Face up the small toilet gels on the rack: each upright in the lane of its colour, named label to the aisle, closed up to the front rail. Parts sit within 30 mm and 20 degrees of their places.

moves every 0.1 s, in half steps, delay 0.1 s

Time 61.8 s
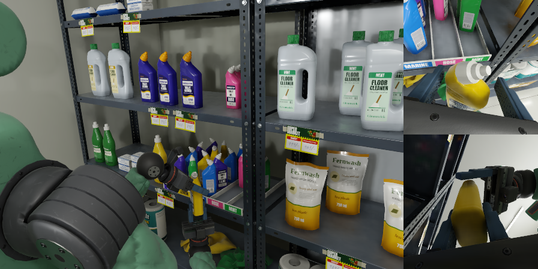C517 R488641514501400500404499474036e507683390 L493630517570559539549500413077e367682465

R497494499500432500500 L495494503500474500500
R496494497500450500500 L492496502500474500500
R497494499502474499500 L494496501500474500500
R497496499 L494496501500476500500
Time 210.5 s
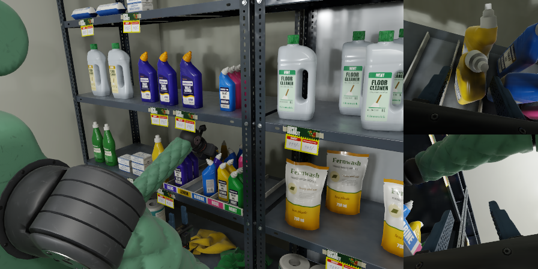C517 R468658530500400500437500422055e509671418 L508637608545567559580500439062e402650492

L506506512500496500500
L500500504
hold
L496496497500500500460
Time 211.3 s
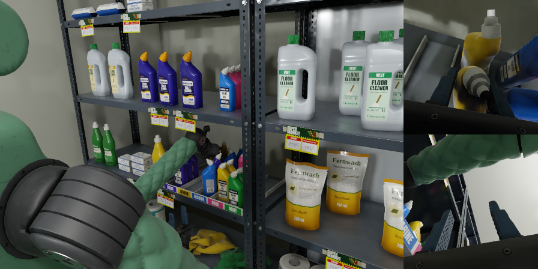C517 R469658530500400500437500422055e509671418 L511639612543567560581500442042e405646493

L497498499502502499490
L497496499502502499490
L497494499500500500490
L497492499500500500490
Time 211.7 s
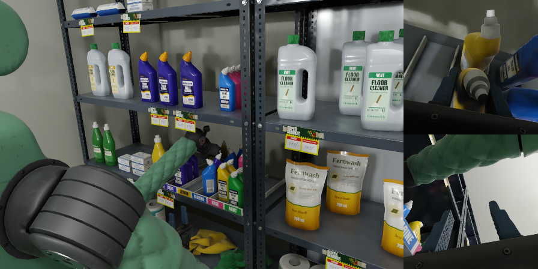C517 R469658530500400500437500422055e509671418 L511639612544567560581500441039e404647493

hold
hold
hold
hold
hold
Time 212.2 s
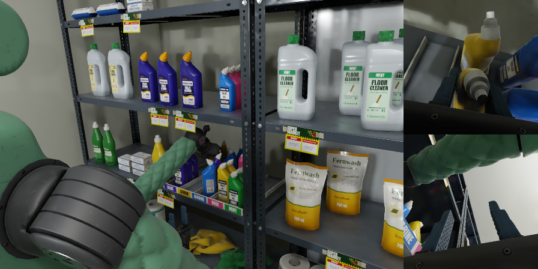C517 R468658530500400500437500422055e509671418 L511639612544567560581500441038e404646493

hold
R497498499500522500500 L484490486502500499500
R497496499500546500500 L469484473504500498500
R496496497500572500500 L452486455505500497500
R497496499500592500500e461522493 L443486441506500495500
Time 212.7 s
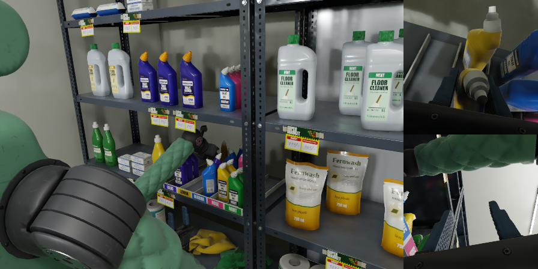C517 R469658530500400500426500433055e507672416 L508638609544566561581500441038e402650492

R497498499498598501500 L440490425506500495500
R499498498498602501500 L439486414
R497498499500604500500e449522492 L440478407
R497498499500602500500 L442472404496500502500
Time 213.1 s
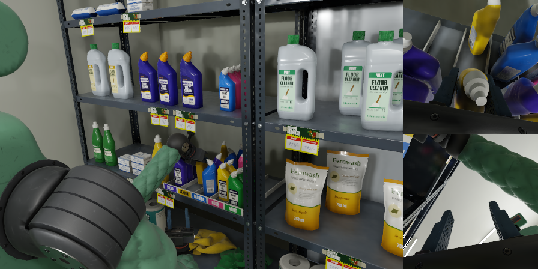C517 R469658530500400500400500497055e499678412 L496636594546562563581500441038e392663482

R500498500500582500500 L447472404496500504500
R499500498498556501500 L451472404496500504500
R499496498498530501500 L454478400496500504500
L457486394495500503500
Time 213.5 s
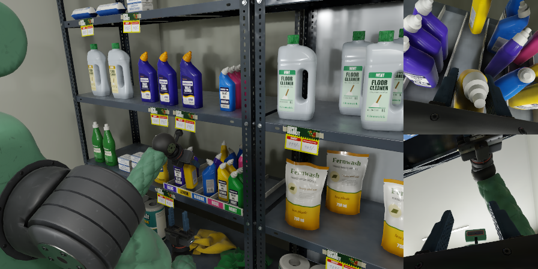C517 R468658530500400500418500557055e491682409 L483630571545565562581500441038e386672473

L462492394
L466498394496498502500
L472502400
L477504411
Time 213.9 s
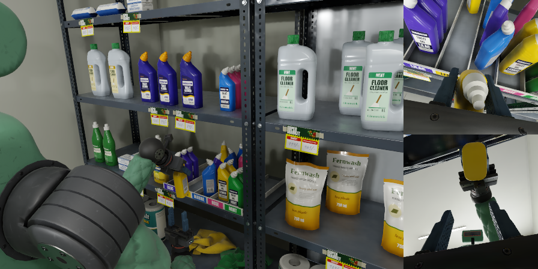C517 R468658530501400500419500559055e490683409 L476629549544567560581500442038e382680462

L483504430
R500498500 L489504452
L494502474
hold
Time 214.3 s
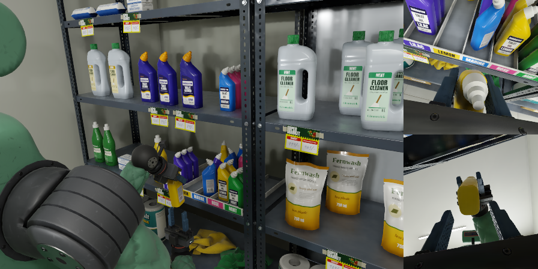C517 R468658530501400500419500558055e490683409 L473631536543567560581500442038e379685453

hold
hold
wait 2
L500496496
hold
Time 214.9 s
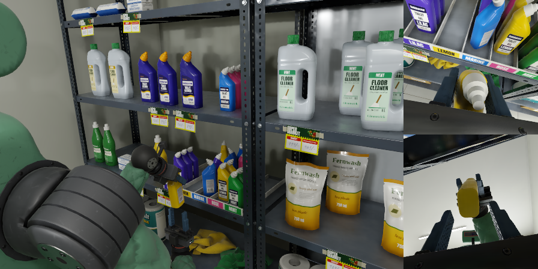C517 R468658530501400500419500558055e490683409 L473631536543567560581500442038e378685453

hold
hold
R498496496502490499500 L498496501497500504500
R498496496502480499500 L497494504494500505500
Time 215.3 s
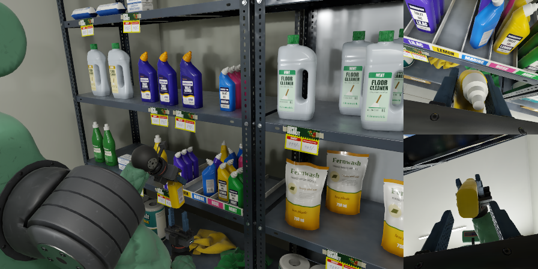C517 R468658530501400500418500558055e490683409 L473631536543567560581500442038e378685453

R499496498500484500500 L496494506492500506500e510486524
L496496506491500505500
R498496496499498498500
hold
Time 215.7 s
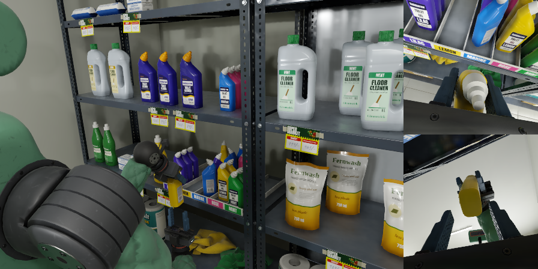C517 R469658530501400500413500550055e491682409 L473631537540572557581500442038e380683456

hold
hold
R497460499e511492508
R497424499503500501500e521492505
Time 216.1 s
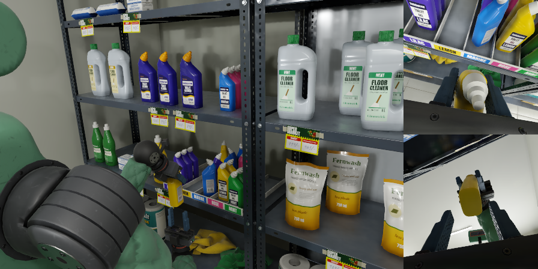C517 R468657530500400501413500550055e492682409 L473631537540572556581500442038e381683456

R501412497
R501430497500500500500
R499456498
hold
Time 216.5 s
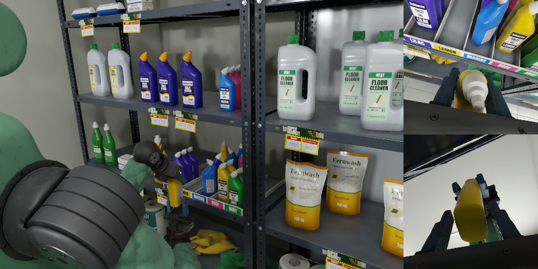C517 R469641530500400500413500550055e496681408 L473631537540572556581500442038e381683456

R497498499
R497498499500500500460
R499496498500500500460
R499496498500500500460
R499496498500500500461
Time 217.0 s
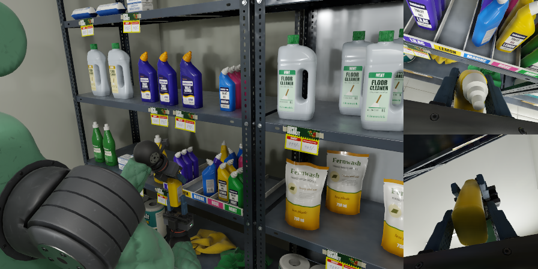C517 R469641530500400500413500550050e496681408 L473631537540572556581500442038e381683456

L497496499500500500540
hold
hold
hold
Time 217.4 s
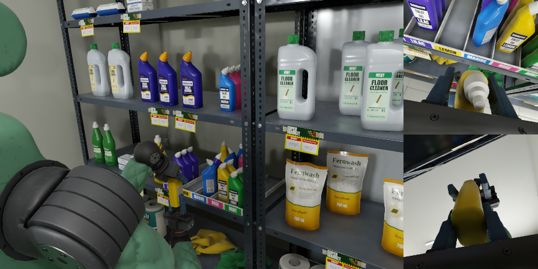C517 R469641530500400500413500550036e497681407 L473631537540572557581501442060e381683457

hold
hold
R497496499502496499500 L496498497500502500500
R497496499502480499500 L497496495503504496500
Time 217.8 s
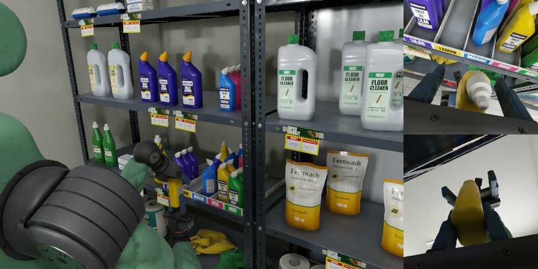C517 R469641530500400500413499549036e496681408 L473631537540572556581500442077e381683457

R497496499499460498500 L498494492508506494500
R498496496499434498500e539476519 L497492486514510488500
R499494498500416500500 L496490484518512486500
R499494498500406500500 L495492485516512487500
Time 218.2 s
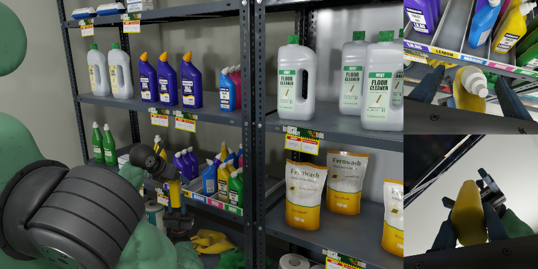C517 R469641530500400500403500523036e501679409 L472630536546567558579500438077e377685454

R497496499500406500500e544466529 L496492488511510490500
R499496498502404499500
R500494500502410499500
R499494498502424499500
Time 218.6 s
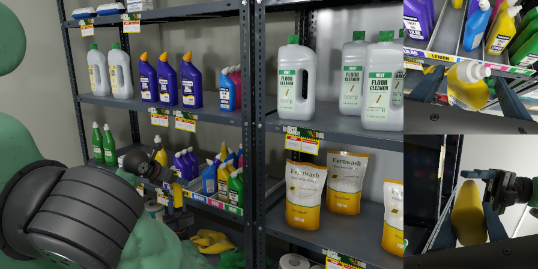C517 R469641530500400500415500448036e511672413 L472629534554559560574500433077e371687451

R497496499499444498500e520478521
R496494497499470498500
R499494498500490500500
hold
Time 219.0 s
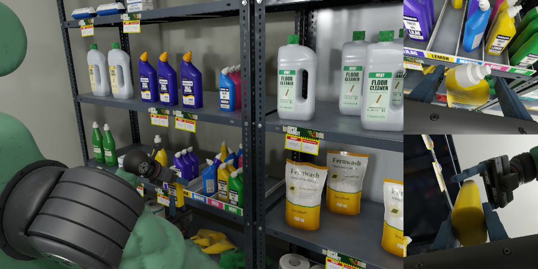C517 R469641530500400500437500422036e517668416 L472629534554559560574500433077e371687451

R497496499 L499496498502500499460
L499496498502500499460
L497498499500500500460
L497498499500500500460
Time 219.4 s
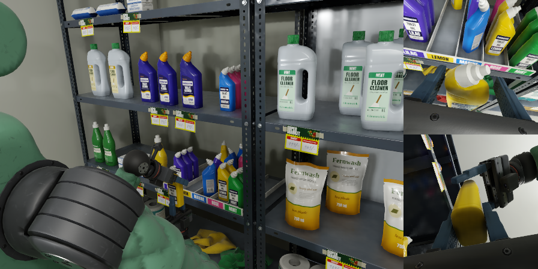C517 R469641530500400500437500422036e516668416 L472629533554559560574500433063e370687451

L498498496500500500460
L498496496500500500490
R497494499500500500519 L499496498500500500490
L499498498500500500490
hold
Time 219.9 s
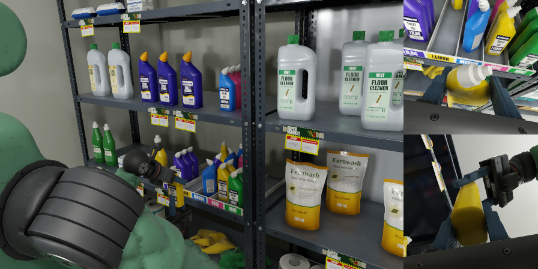C517 R469641530500400499437500422036e516668416 L472629534554559560574500433056e371687451

L497496499500500500490
R499502498 L497494499500500500490
R499528498 L496494497500500500490
R497558499
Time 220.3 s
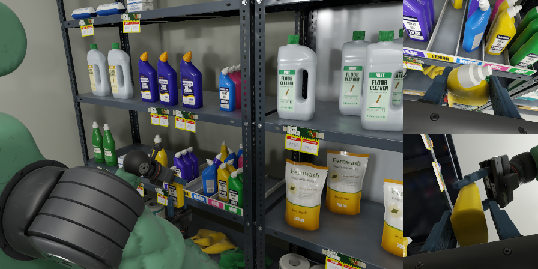C517 R469641530500400500437500422055e516668416 L472629534554559560574500433055e371687451

R497574499
R497574499e463508519
R496548497
hold
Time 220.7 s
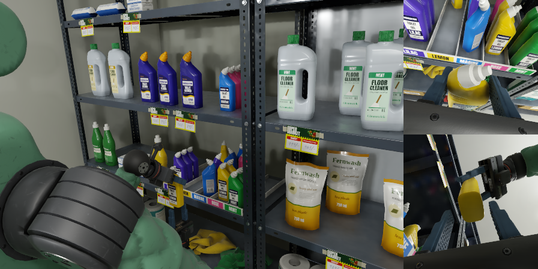C517 R469656530500400500437500422055e510670418 L472629533554559560574500433055e371687451

L499496498
R501496497
hold
hold
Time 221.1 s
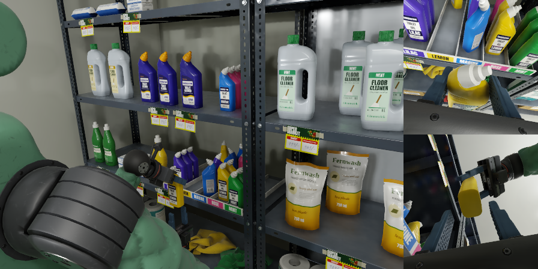C517 R469658530500400500437500422055e509670418 L472629533554559560574500433055e371687451

L516492505502500499500
L538488512
L563484522501500497500
L579482527503500496500
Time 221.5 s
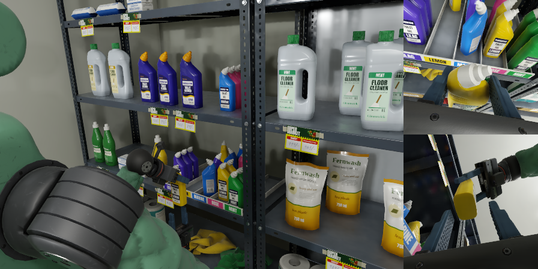C517 R469658530500400500437500422055e509670418 L476628535554558561574501433055e374686453

L594480531504500496500
L597486532504500496500
L595494533504500496500
L587502530
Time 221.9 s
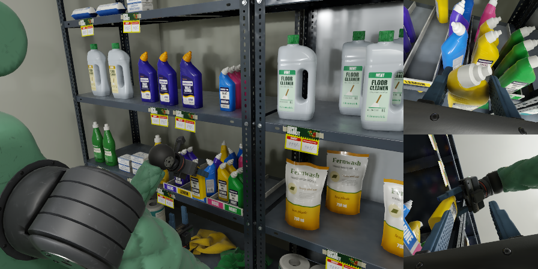C517 R469658530500400500437500422055e509670418 L495626542555556562574500433055e387680458

L568518524
L548534516498500501500
L522544509496500504500
L504544504494500505500
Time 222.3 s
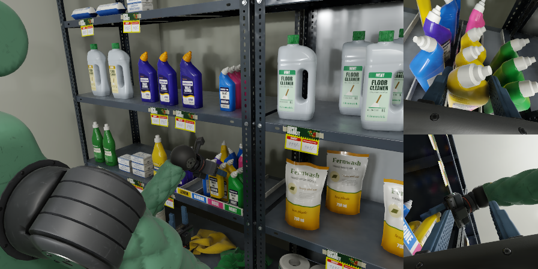C517 R469658530500400500437500422055e509670418 L511630548556555562575500433055e395676460

L496530502
L496514500498500501514
hold
hold
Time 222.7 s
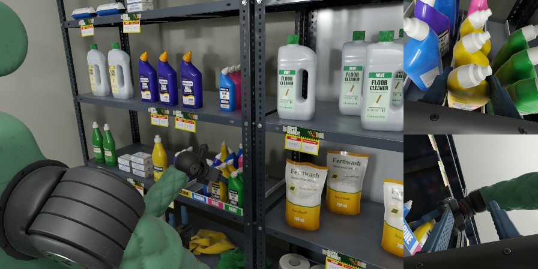C517 R469658530500400500437500422055e510670418 L512637548554558561575500433055e395677459

hold
hold
hold
hold
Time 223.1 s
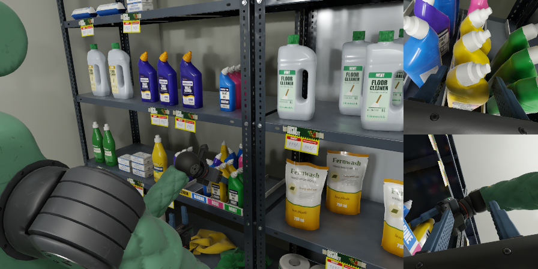C517 R469658530500400500437500422055e510670418 L512638548554558561575500433069e395677459

hold
hold
hold
R483498511 L486490485498502501500
R469498523499500498500 L474482471
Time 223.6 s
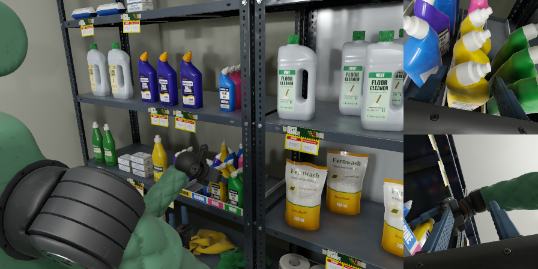C517 R469658530500400500437500422055e510670418 L512638548554558561575500433069e395677459

R449496537 L460476469496502502500
R441496543 L451476478497502504500
R447494541 L436478499497500504500
R463496528 L428484521496498502503
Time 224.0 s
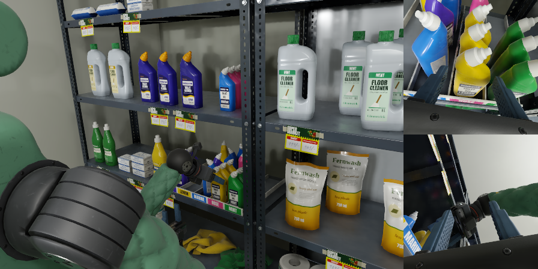C517 R461658536500400500437500422055e501670425 L506634543554560559574500432069e391679458

R480496514 L426490544496496502500
L430496560497496504500
L437498575497496504500
R499498498 L447502581
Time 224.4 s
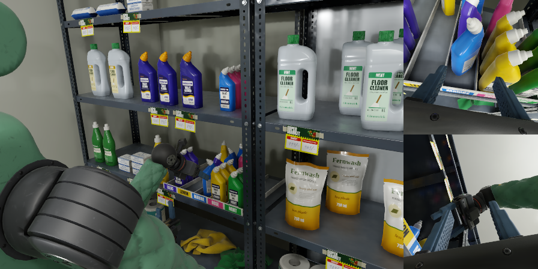C517 R455658541500400500437500422055e496669429 L489632551552563558575500434072e384679462

L462506589498496501500
L482508588
L511508584
L534510584502498499500
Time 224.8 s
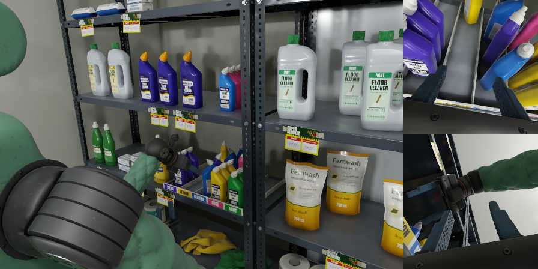C517 R455658541500400500437500422055e496669429 L481634570550564558576500435072e380675471

L555510582
L567510578
L574508579499500503500
L572504580497498504500
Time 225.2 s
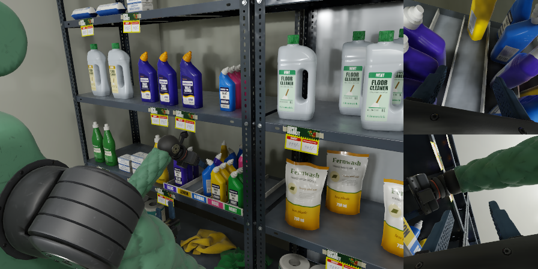C517 R455658541500400500437500422055e496669429 L492637588549564559577500436072e387667480

L565496575496498504500
L555492564494498505500
L542490548494498505500
L532490533494500505500
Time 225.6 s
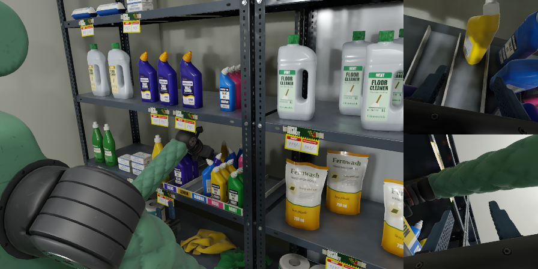C517 R455658541500400500437500422055e496669429 L504638603547567557577500437072e399652491

L516492514
hold
L499496498
hold
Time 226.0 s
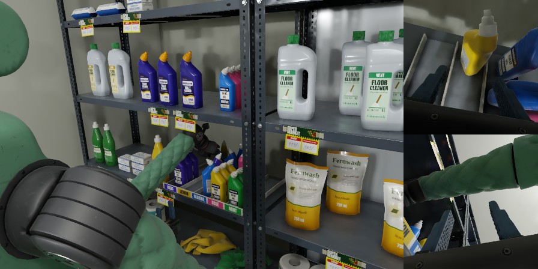C517 R455658541500400500437500422055e496669429 L509637610545571555578500437072e403646495

L503496501500498500491
L514498511500496500500
L529498526500494500500
R499496498 L539500541500490500500
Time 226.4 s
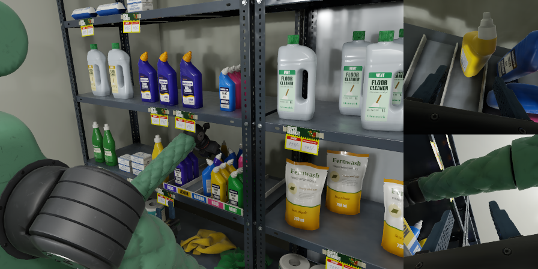C517 R455658541500400500437500422055e496669429 L511637611544571555578500438063e405644495

L543502550500488500500
L537504551500490500500
L525504545500492500500
L513500525
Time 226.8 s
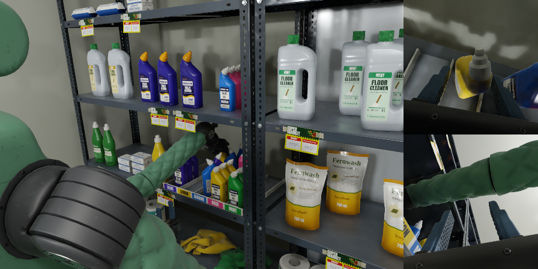C517 R455658541500400500437500422055e496669429 L520639621539571558583500444063e413631500

L503496505502498499500
hold
L496496497500500500460
L497494499500500500460
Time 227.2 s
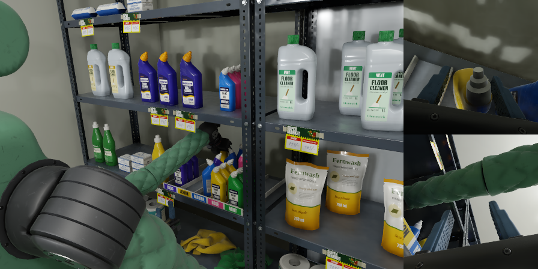C517 R455658541500400500437500422055e496669429 L522639625538571559584500446063e415627501

L497496499500500500460
L497496499500500500460
L497496499500500500490
L497498499500500500490
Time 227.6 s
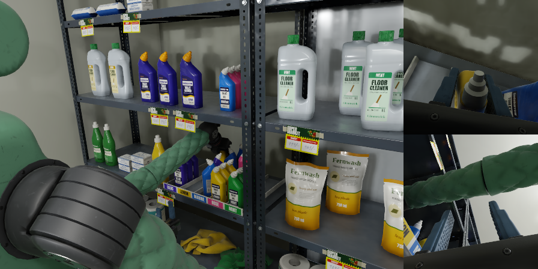C517 R455658541500400500437500422055e496669429 L522639625538571559584500446036e416627502

L497496499500500500490
L497494499500500500490
L499492498
L498492496
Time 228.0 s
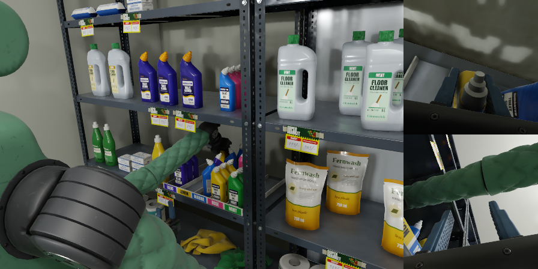C517 R455658541500400500437500422055e496669429 L522639625538571559584500446036e416626502

hold
hold
hold
hold
hold
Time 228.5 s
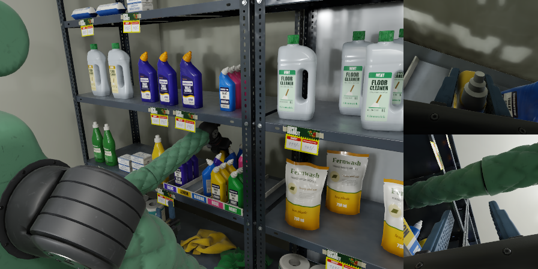C517 R455658541500400500437500422055e496669429 L522639625538571559584500446036e416626502

R499498498500482500500 L483488484501500497500
R499496498500460500500e500484522 L468484467504500496500
R497496499500436500500 L450486449506500495500
R497494499500418500500e497484521 L441488436508500494500
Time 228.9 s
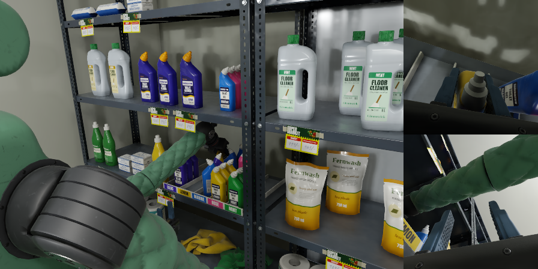C517 R455658541500400500453500412055e497668430 L518637621539569561584500446036e413632500

R496496497500410500500e490492516 L431494425511502495500
R496498497500412500500e486498512 L429496422511502495500
R499498498500410500500e486498512 L428496415510500493500
R500498500500410500500 L430492415506500495500
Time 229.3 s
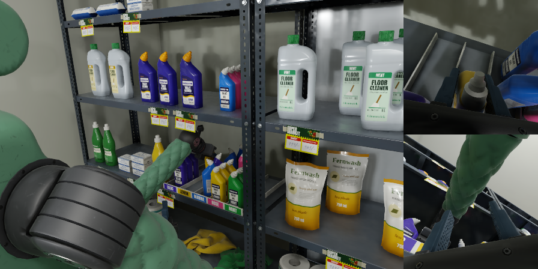C517 R455658541500400500509500400055e499666431 L505636607542564564584500445036e400653490

R500496500500408500500e487498513 L430484410
R499496498500414500500 L432476414498500501500
R498498496500428500500e480504505 L433474413496500504500
R500494500502448499500 L435472412494498505500
